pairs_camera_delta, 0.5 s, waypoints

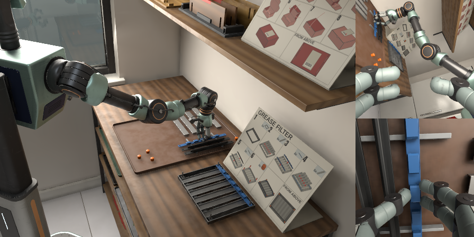R 124 94 1622, -4 83 56, -42 -52 74, 9, tips 0 -13 146, 12 13 148, -12 13 147. L -493 -127 1526, 94 21 -25, -9 -58 -81, 33, tips 0 26 129, 12 -24 130, -12 -25 131. Base. Camera 974, 2 -85 -53

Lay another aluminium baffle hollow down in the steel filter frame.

R: position x=+0 y=-12 z=-6 grip=-9 thumb thumb_x=+0 thumb_y=+12 thumb_z=-6 index index_x=+0 index_y=-8 index_z=-4 middle middle_x=+0 middle_y=-8 middle_z=-4 | L: position x=+0 y=+0 z=+0 thumb thumb_x=+0 thumb_y=+0 thumb_z=+0 index index_x=+0 index_y=+1 index_z=+0 middle middle_x=+0 middle_y=+0 middle_z=+0 | base forward=+0 left=+0 turn_left=+0.0
